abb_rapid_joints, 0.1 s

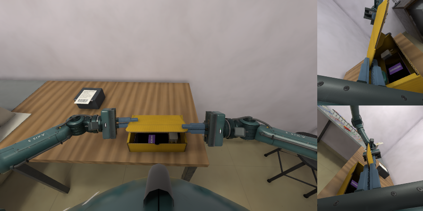R joints 46 64 -76 110 -9 45 9, 369 -91 174, 0 100 0, 56 0 83, 2. L joints 32 55 -56 101 -32 40 26, 434 95 128, 17 -98 -12, -56 1 -83, 6. Torso joints 399. Base. Head 0 44. Camera 111 0 531, 72 0 -70, 0 -100 0
T_ROB_R: MoveAbsJ [46.4,63.8,-76.0,110.1,-8.5,44.6,9.3], vmax, fine, tool0;
T_ROB_R: g_MoveTo 2.0;
T_ROB_L: MoveAbsJ [32.1,54.8,-56.0,101.3,-31.9,40.1,25.8], vmax, fine, tool0;
T_ROB_L: g_MoveTo 6.4;
Set_torso [399.2];
Set_base [0.0,0.0,0.0];
Set_head [0.0,44.0];

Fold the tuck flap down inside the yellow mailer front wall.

T_ROB_R: MoveAbsJ [43.9,63.6,-74.0,110.0,-9.8,44.9,1.5], vmax, fine, tool0;
T_ROB_R: g_MoveTo 0.0;
T_ROB_L: MoveAbsJ [31.6,54.5,-55.6,100.7,-31.3,40.7,25.1], vmax, fine, tool0;
T_ROB_L: g_MoveTo 24.4;
Set_base [0.0,0.1,0.0];
